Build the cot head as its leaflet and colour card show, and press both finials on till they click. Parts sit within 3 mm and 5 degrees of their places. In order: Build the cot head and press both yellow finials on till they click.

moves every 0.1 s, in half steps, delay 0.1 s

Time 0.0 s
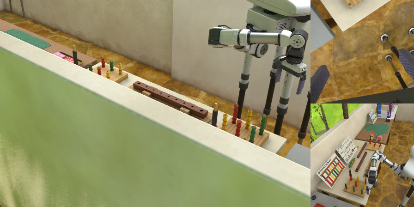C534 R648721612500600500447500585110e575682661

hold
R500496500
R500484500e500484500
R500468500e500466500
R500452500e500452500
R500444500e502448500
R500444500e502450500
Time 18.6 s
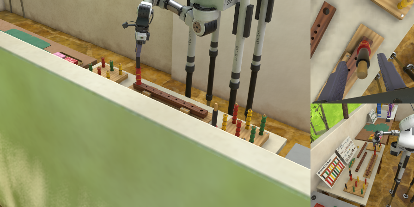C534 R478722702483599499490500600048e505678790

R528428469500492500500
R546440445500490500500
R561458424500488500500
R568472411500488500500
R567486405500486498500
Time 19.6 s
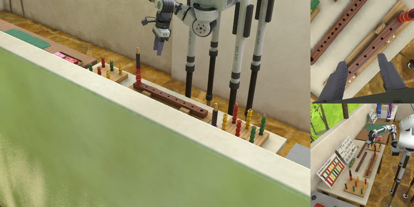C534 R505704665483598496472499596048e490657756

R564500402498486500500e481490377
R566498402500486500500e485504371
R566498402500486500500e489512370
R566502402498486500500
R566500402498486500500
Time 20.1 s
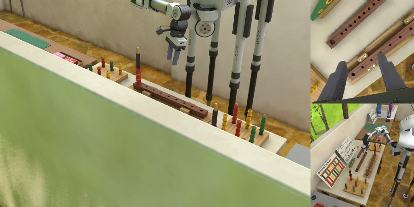C534 R521704640484599494460499592048e484657723

R568500403498486500500
R566500400498486500500
R564502400498486500500e536510387
R564502400498486500500e540530382
R566504400498486500500e546530390
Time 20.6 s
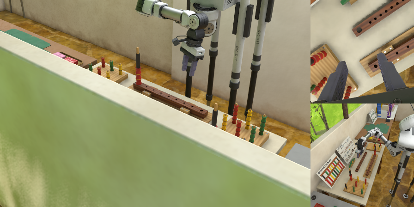C534 R538705615485599492449499586048e491656694

R564506402500486500500e556518400
R564506402498486500500
R564510402498486501500
R564514402498488501500
R555526412498490500500
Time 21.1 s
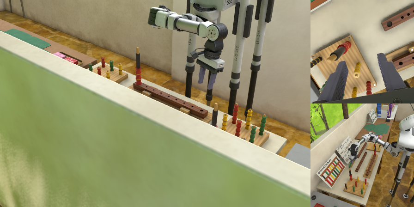C534 R554707590485598491440499580048e506661668

R545534430498490500500
R525538456
R511532480498496500500
R499522494498498500500
hold
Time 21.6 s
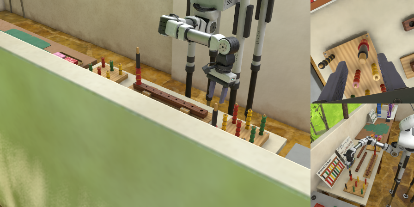C534 R563714578486598489435499576048e517666656

hold
hold
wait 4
R500514500
R502530500
R502552500
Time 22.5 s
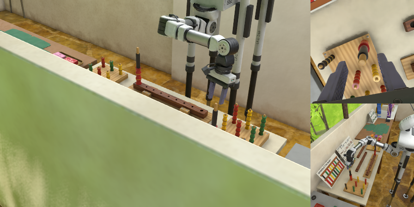C534 R562716578486598489435500576048e516667656

R500562500
R498570500
R500568500
R500556500
R500536500
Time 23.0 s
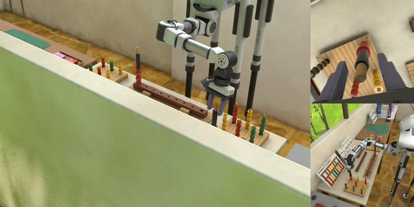C534 R563731578486598489435499576048e515674655

R500518500
hold
hold
R500500500500500500460
R500500500500500500460
R500500500500500500460
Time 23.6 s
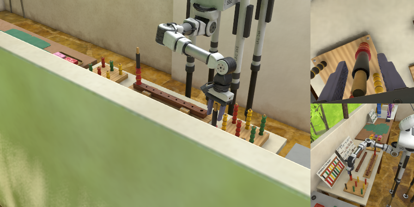C534 R563736578486598489435499576048e514676655

hold
R500500500500500500464
hold
R500498500
R500486500
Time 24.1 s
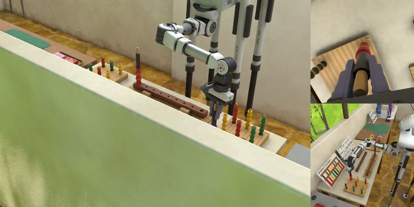C534 R563736578486598489435500576021e514676655

R500470500
R500446502500502500500
R500428510500504500500
R497424532500510500500
R495432558500516500500
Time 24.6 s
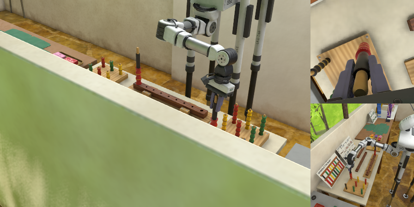C534 R563724579486598489436500577021e515671656

R490444586500524500500
R490452604502530500500
R489460617502534500500
R489462619502536500500
R488466621500538500500
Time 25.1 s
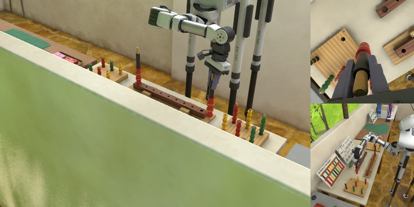C534 R560711603484598492456500590021e506661668

R488470621502538499500
R489478617502534499500
R489488608502530500500
R492506586502524500500e474494549
R496522561502518500500
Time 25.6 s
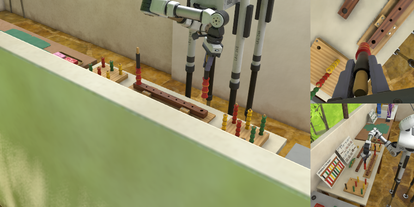C534 R558706631482598496483500599021e497653686

R499532533502510499500
R499532512500506500500e486526497
R500520502e490526491
hold
R500500500
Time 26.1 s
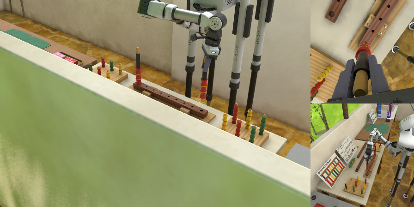C534 R557712637482598498490500600021e493657689

hold
hold
R500514502
R499530504
R499544504
R500550500
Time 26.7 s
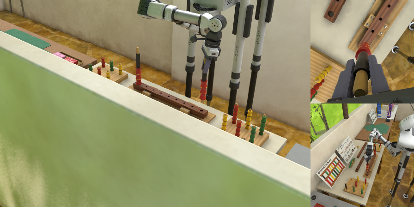C534 R557715637482598498490500600021e493658689

R502546500
R500536500
R500526500
R500522500
R500522500
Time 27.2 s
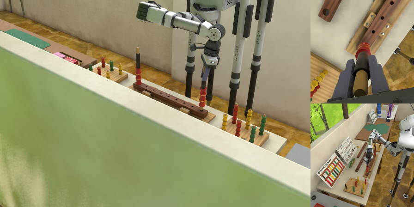C534 R557725637482598498490500600021e492662687

R500522500
R500522500
R500520500
R500516500
R500514502
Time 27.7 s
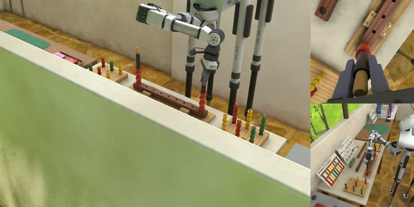C534 R557730637482598498490500600021e491664686

R500508502
hold
hold
R500502500502500500527
hold
hold
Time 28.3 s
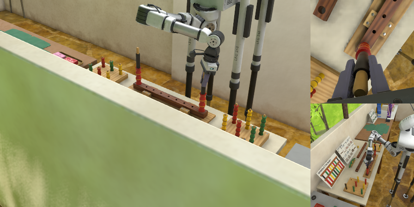C534 R557732637482598498490500600021e491665686

R500500500
hold
hold
R500494500
R500484500
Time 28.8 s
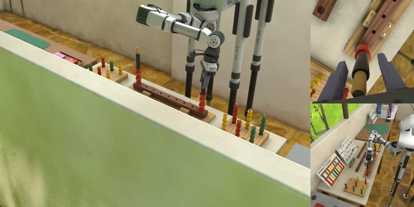C534 R557732637482598499490500600048e491665685

R500466500
R500444500
R500426500
R502420499
R511432496500502500496
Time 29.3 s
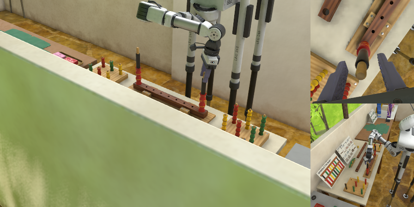C534 R557722637482598498490500600048e492661688

R524456493500504500500
R541486485500508502500
R557512474501510504506e537510429
R570534465501514504500e548530407
R578550457499516504500e560530403
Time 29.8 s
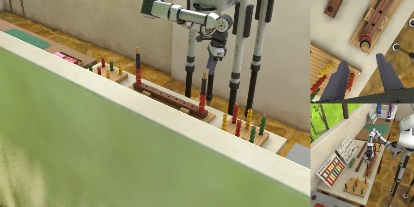C534 R565713635481598499495500600044e498656681

R578558455499516504500
R578560455499516504500
R574564454499516504500
R570570455499514504500
R560572461500512502500
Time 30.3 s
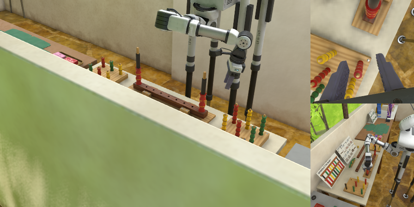C534 R584727623477597503509499600044e516662659

R543572473498508501500
R524560483498506500500
R512544493
R503526497
hold
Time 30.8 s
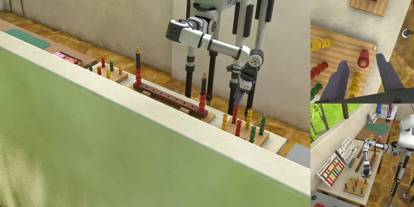C534 R594743617476597504516500599044e526670649

hold
hold
R500522500
R498546500
R498558500
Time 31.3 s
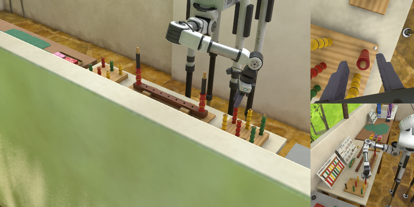C534 R594747617476597504516500599044e526671649

R500548500
R500530500
hold
hold
R502498500500500500460
